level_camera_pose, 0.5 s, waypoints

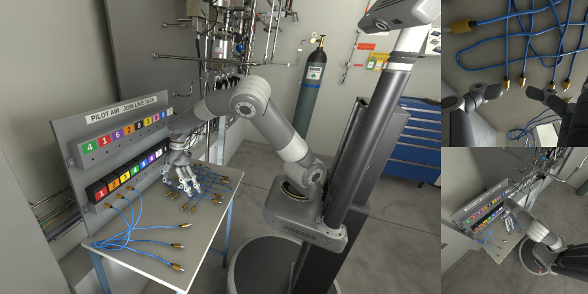R -179 580 735, -6 95 -30, 82 -12 -56, 38, tips 0 -32 158, 30 124 158, 0 29 160, -30 124 158. Camera 1353, 3 45 89, 100 -6 0
R455645434494595470582488444038t500500500i500500500m500500500r500500500

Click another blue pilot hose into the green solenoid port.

R453652435494595471582488444023t500507500i500501499m500491500r500501499
